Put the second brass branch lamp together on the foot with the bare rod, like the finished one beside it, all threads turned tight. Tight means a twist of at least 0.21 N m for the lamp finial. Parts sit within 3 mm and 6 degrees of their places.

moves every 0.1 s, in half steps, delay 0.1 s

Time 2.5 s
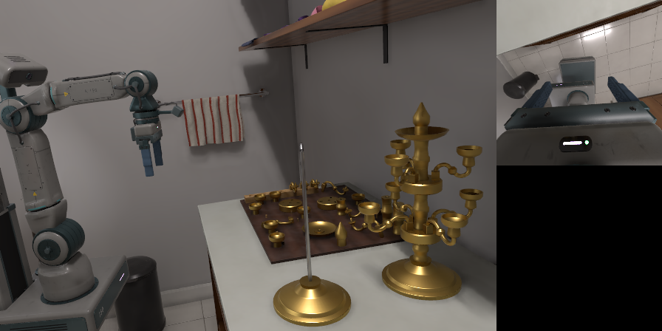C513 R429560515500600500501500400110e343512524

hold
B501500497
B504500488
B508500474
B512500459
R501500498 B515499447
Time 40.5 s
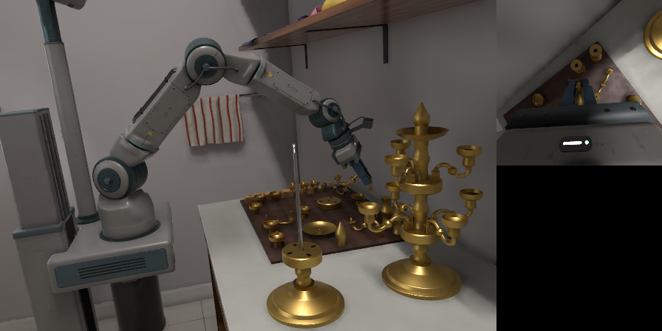C513 R574581516545589498456520412013e472488496

R454468428524560522500
R458474432522562522500
R460478436518564520500
R460482438514564520500e490494488
R460486438512564520500
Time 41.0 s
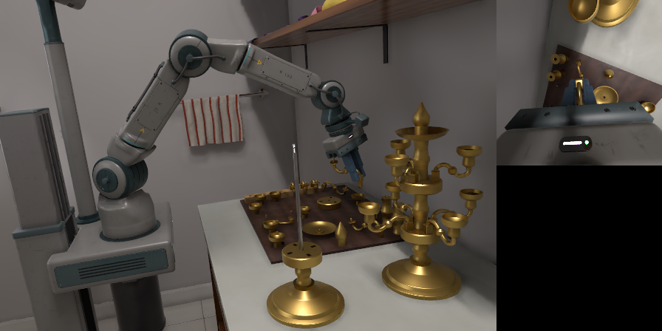C513 R563574499526596495414521453013e467485492

R462488440512566520500
R460490440508566518500
R460492440504566518500
R458494438502564518500
R460496436502566518500
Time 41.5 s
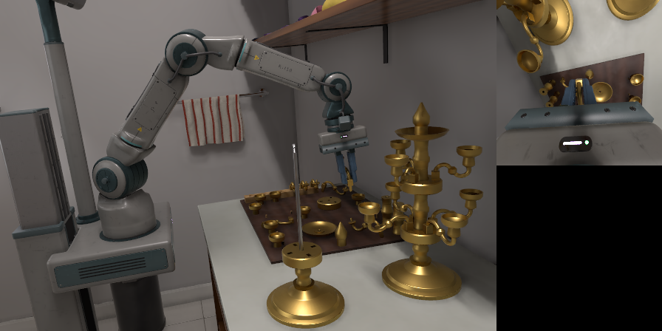C513 R554572485508599492400508504013e467485492

R458498434498566516500
R456498432494566516500
R450498426492564516500
R446498418490564516500e504508480
R444500408488562514500
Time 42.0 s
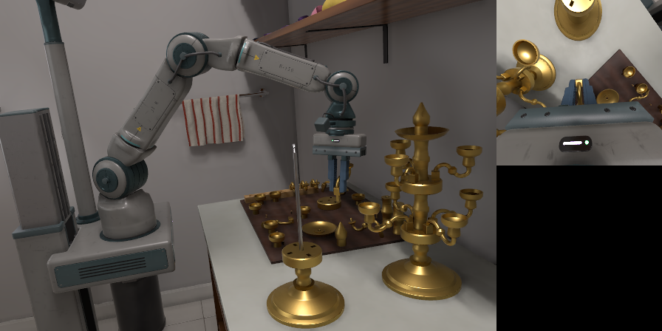C513 R543571467488599490419496558013e468486490

R440502402488558514500
R440504400488550512500
R440510400488540510500
R448522414490532508500
R464538438492522506500
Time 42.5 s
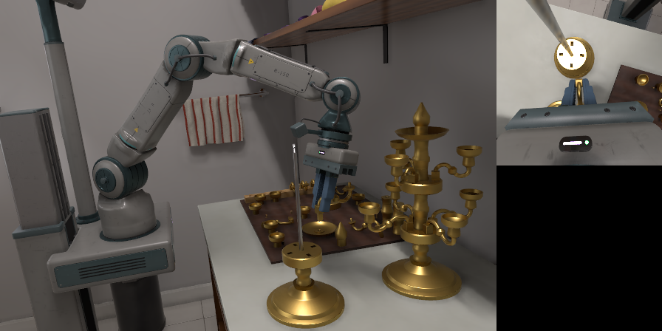C513 R527574440472595488455498589013e468489482

R480536466494512504500
R492522486
hold
R500498502500500498500
hold
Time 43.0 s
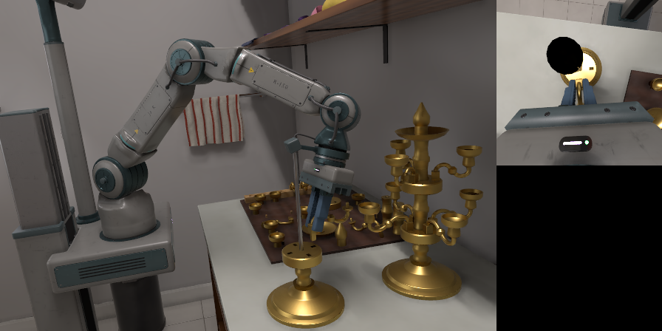C513 R524579435470594487460499592013e470491481

hold
R500504502
R500510504
R500514504
R500514502500502498500
